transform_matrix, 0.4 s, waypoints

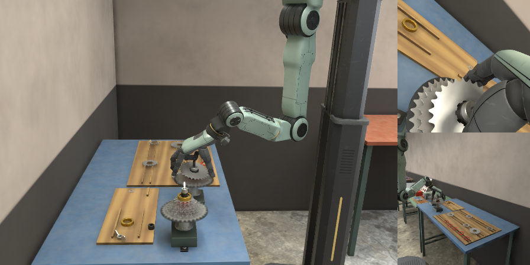R 433 193 128, 1 -13 -99, 100 -1 1, 115, tips 20 -13 147, 30 126 149, 8 125 150, -13 49 80. Base. Camera 298 1452 678, 9 -95 -30, -99 -10 2
matrix: 0.010 1.000 0.010 0.433 0.991 -0.009 -0.134 0.193 -0.133 0.011 -0.991 0.128; gripper: 0.115; thumb: 0.020 -0.013 0.147; index: 0.030 0.126 0.149; middle: 0.008 0.125 0.150; ring: -0.013 0.049 0.080
base: 0.000 0.000 0.000

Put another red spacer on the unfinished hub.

matrix: 0.050 0.999 0.006 0.431 0.994 -0.049 -0.099 0.192 -0.099 0.011 -0.995 0.168; thumb: 0.020 -0.013 0.148
